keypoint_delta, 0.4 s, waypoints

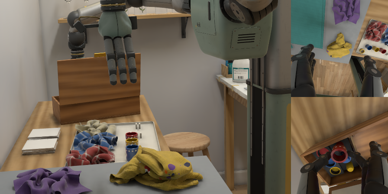R -312 400 2029, -1 100 0, 100 1 1, 37, tips 0 -29 144, 23 82 144, 0 26 146, -23 86 142. L -75 180 1102, 1 100 0, -22 0 98, 126, tips 0 76 145, 23 -74 147, 0 -74 147, -23 -74 147. Base. Camera 511, -1 22 98, 100 5 0

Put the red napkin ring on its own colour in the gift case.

R500504499515500500486500500t500510498i500500500m500484495r500500500 L500500500500499500500499500 B500500500
